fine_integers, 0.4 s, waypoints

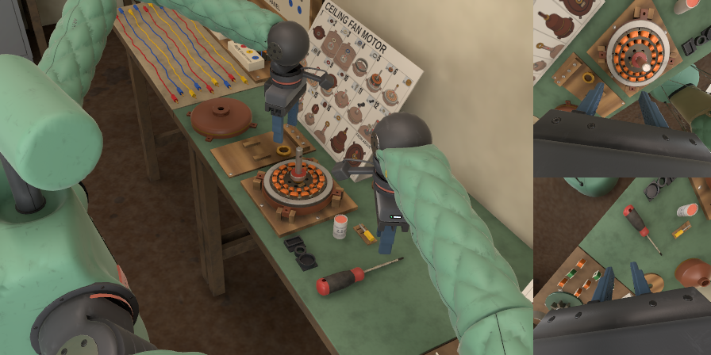R 575 -196 199, 0 0 -100, 52 86 0, 30. L 607 209 161, 0 0 -100, -81 -58 0, 62. Camera 59 -757 963, 35 68 -65, 89 -46 -1
57456,-19554,19854,-8395,-30253,-46,2968,60718,20921,16070,-27942,14313,69,6225

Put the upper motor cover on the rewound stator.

57421,-19459,19893,-8398,-30260,-48,2968,59521,35353,12700,-29791,9826,9,6215
